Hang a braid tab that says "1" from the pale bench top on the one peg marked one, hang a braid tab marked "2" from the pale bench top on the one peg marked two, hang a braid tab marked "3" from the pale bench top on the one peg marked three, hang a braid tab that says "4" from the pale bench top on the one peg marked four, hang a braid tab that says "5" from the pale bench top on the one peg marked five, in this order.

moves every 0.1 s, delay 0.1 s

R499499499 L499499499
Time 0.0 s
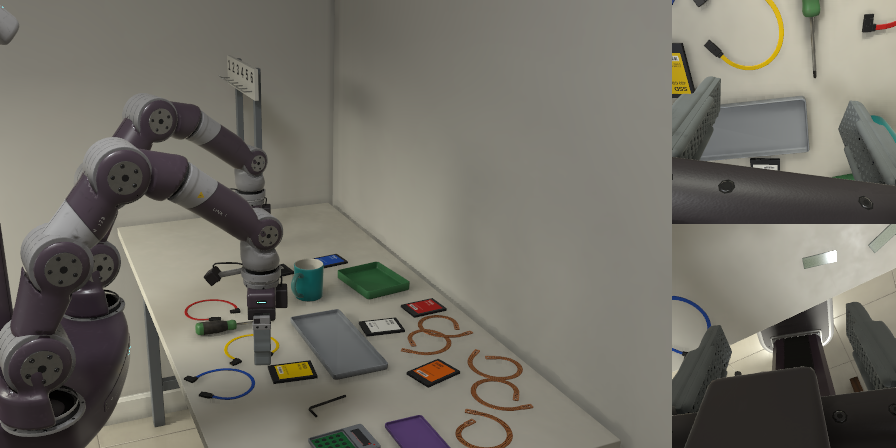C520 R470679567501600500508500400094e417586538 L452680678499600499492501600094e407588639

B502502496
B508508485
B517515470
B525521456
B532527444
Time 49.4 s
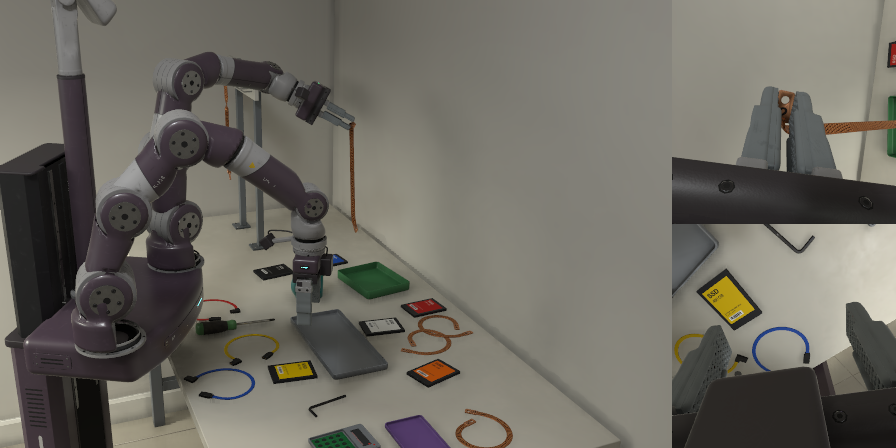C520 R487679609501600500489500401094e432586588 L506611730588547496453588491012e414576677

B438534571
B438534572
B439533570
B442532566
B446530563
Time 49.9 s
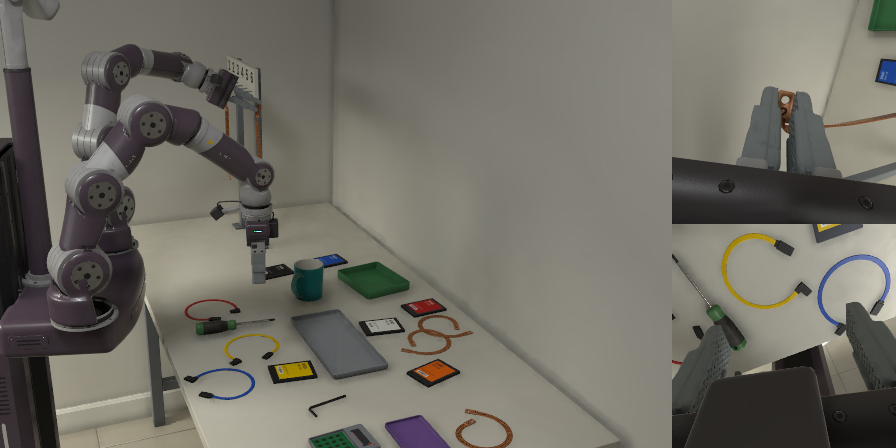C520 R456678656501600500515500401094e409586621 L443611778586547519457588479012e369576702

B450528558
B455525552
B462522545
B469518537
B476514528
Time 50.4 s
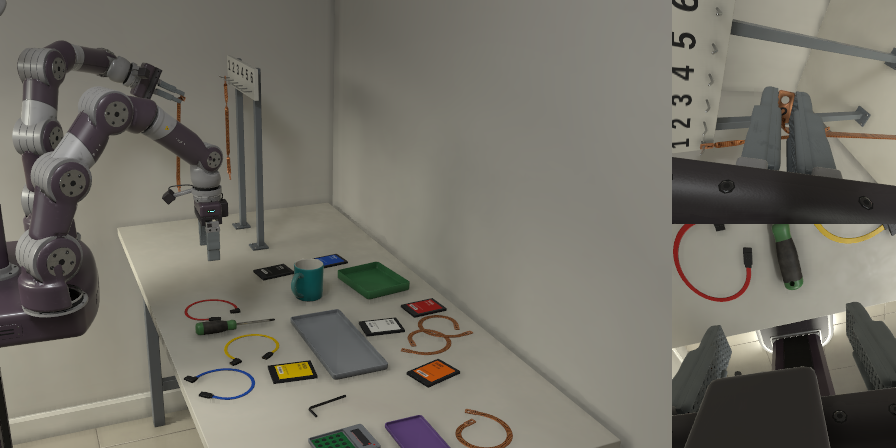C520 R423678686501600500535500406094e382586644 L385610802581547536462588470012e324576714

B484510519
B492505510
hold
hold
hold
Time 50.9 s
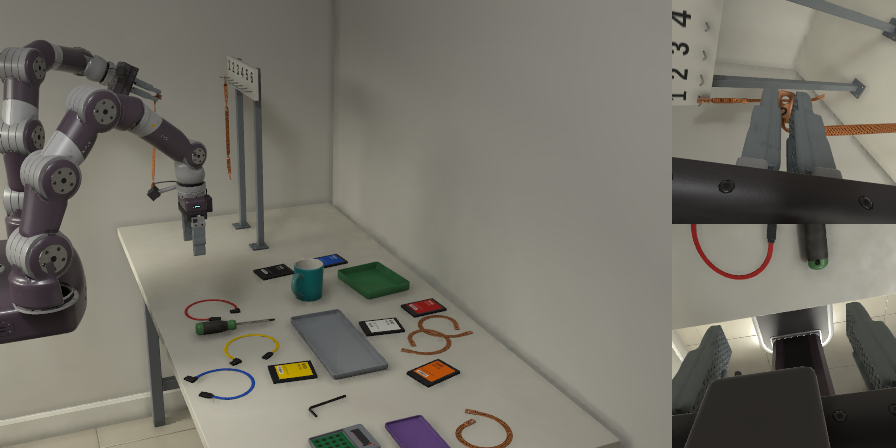C520 R418679690501600500539500408094e377586647 L376610805579547539463588469012e316576715

hold
hold
hold
hold
hold
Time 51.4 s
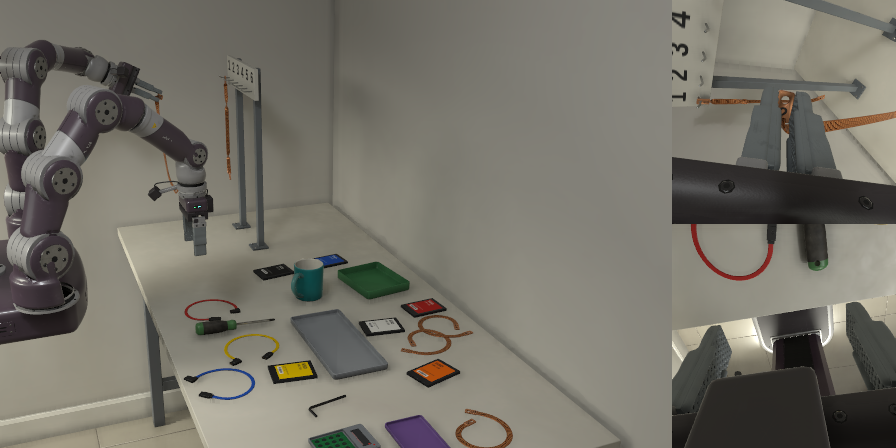C520 R418679691501600500539500408094e377586647 L376611805579547539463588469012e317576715

hold
hold
hold
hold
hold
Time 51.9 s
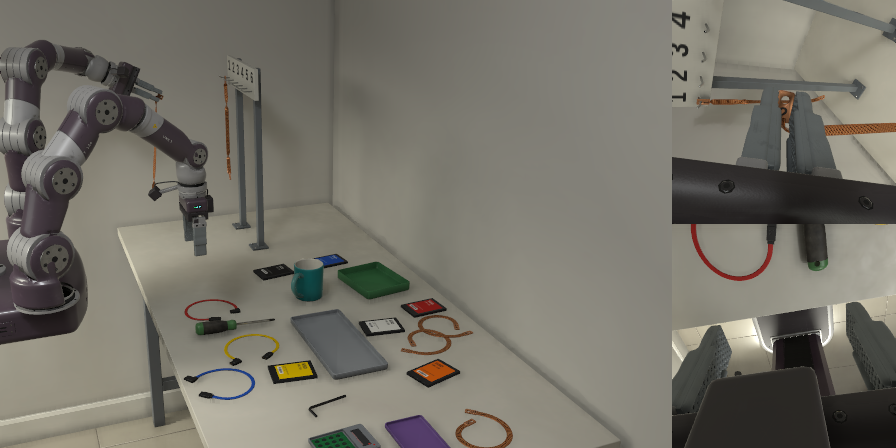C520 R418679691501600500539500408094e377586647 L376611805579547539463588469012e317576715

hold
hold
hold
hold
hold
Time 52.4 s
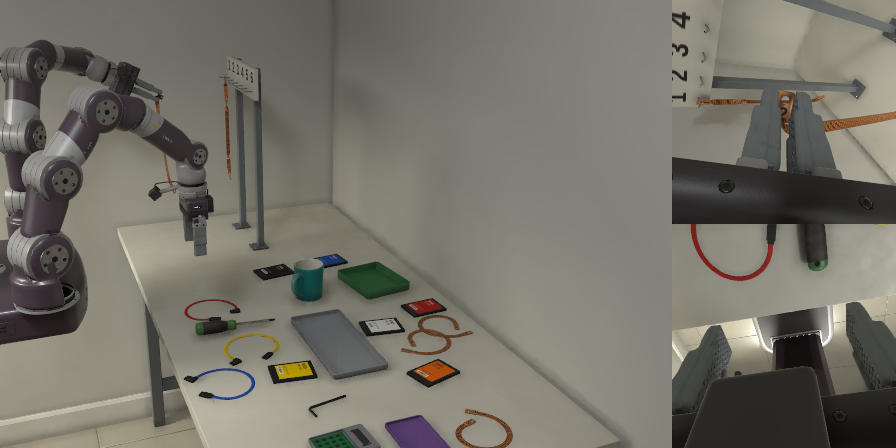C520 R418679691501600500539500408094e377586647 L376611805579547539463588469012e317576715

hold
hold
L502499503500500499500
L504500509498499498500
L507500517494497494500
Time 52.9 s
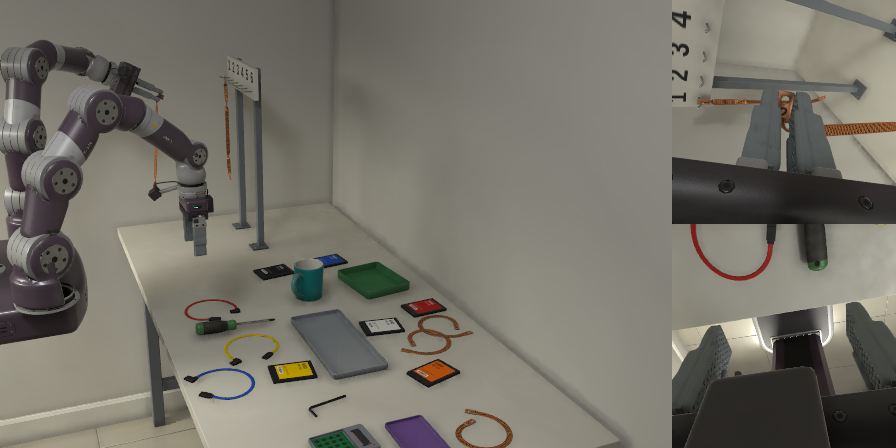C520 R418679690501600500539500408094e377586647 L376611807579547539464588468012e317576716

L510500523489495490500
L512501528484492485500
L513500530480489481500
L514499532476488479500
L515499533475488477500
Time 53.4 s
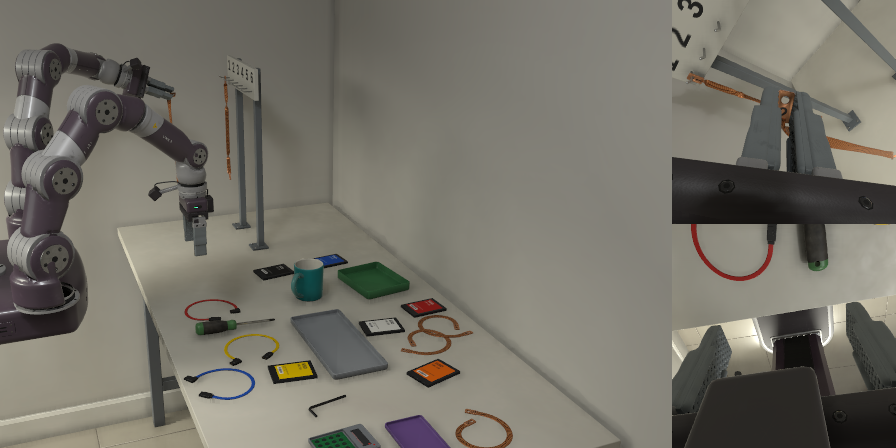C520 R418679691501600500539500408094e377586647 L383612821584538538490580441012e320579730

L515500534475489476500
L515499534475490476500
L516498535474491475500
L518498534475492475500
L521498531477495475500
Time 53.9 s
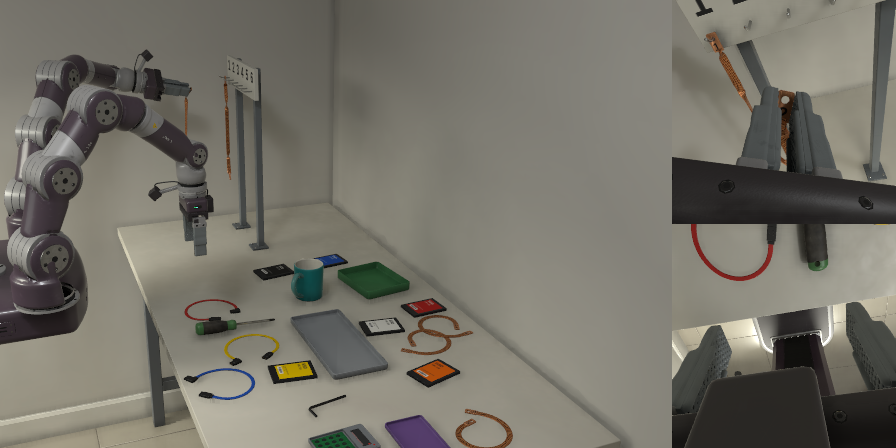C520 R418679691501600500539500408094e377586647 L391612840590520539530538412012e324588749

L524497528478497476500
L526497522485499481500
L526497517493501486500
L521497510498501492500
L514498505
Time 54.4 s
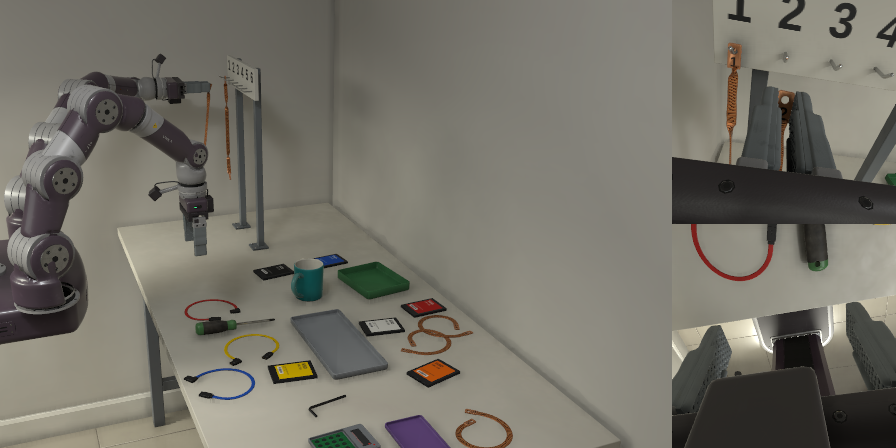C520 R418679691501600500539500408094e377586647 L405612854593502537537501407012e331602765

L506497501
L501497499500500499500
hold
hold
hold
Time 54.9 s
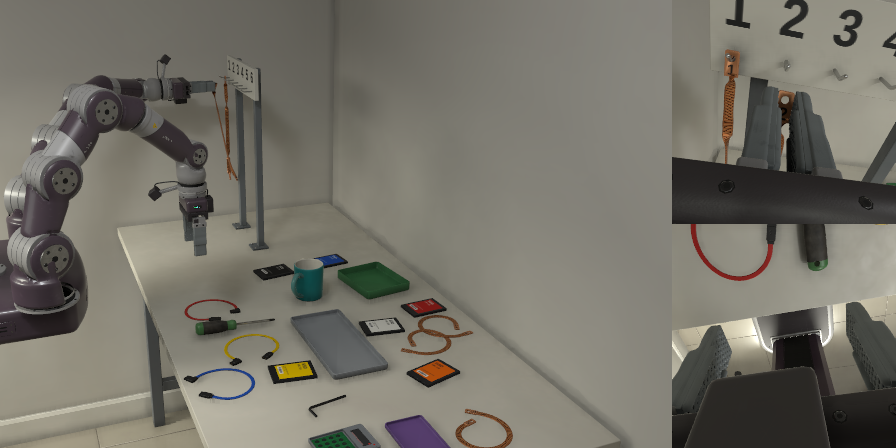C520 R418679691501600500539500408094e377586647 L408612855593500538538500407012e333606767

hold
hold
hold
hold
hold
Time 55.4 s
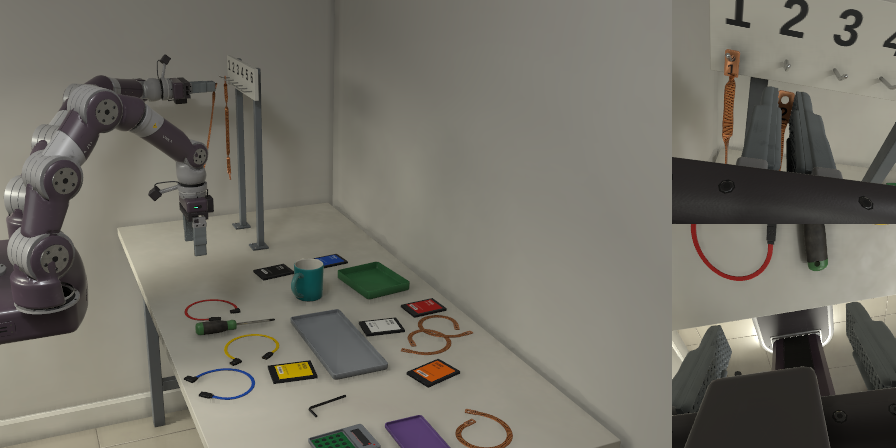C520 R418679691501600500539500408094e377586647 L408612855593500538538500407012e333606767

hold
hold
hold
hold
hold
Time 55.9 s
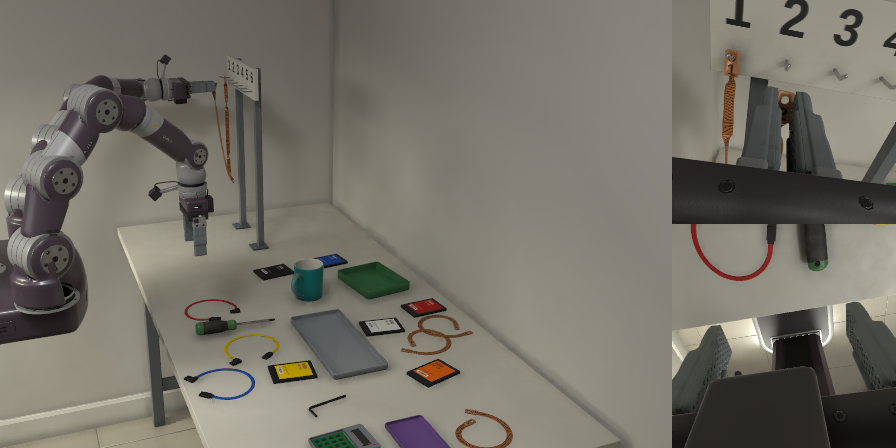C520 R418679691501600500539500408094e377586647 L408612855593500538538500407012e333606767

hold
hold
hold
hold
hold
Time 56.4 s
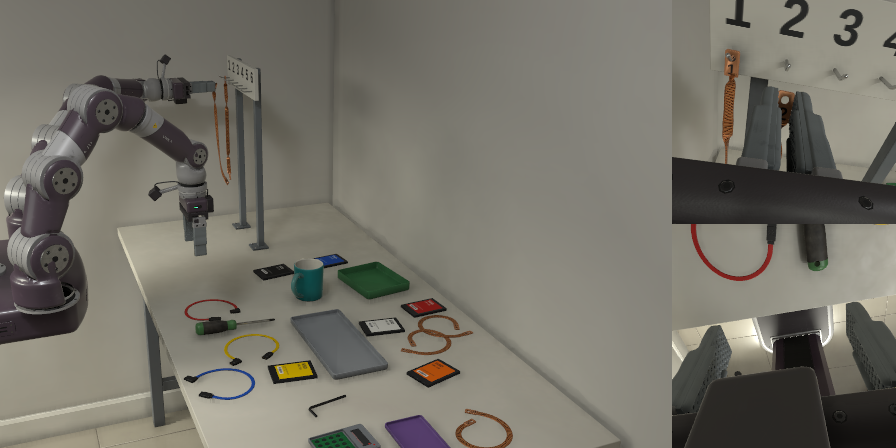C520 R418679691501600500539500408094e377586647 L408612855593500538538500407012e333606767

hold
hold
hold
hold
hold
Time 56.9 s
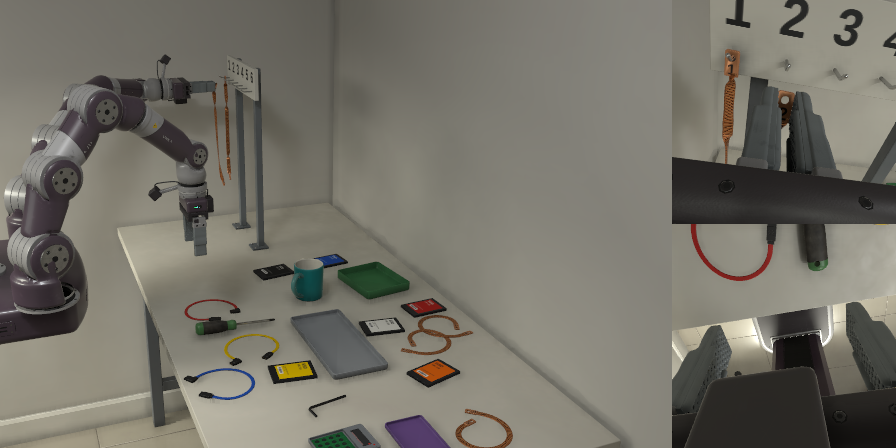C520 R418679691501600500539500408094e377586647 L408612855593500538538500407012e333606767

hold
hold
hold
hold
hold
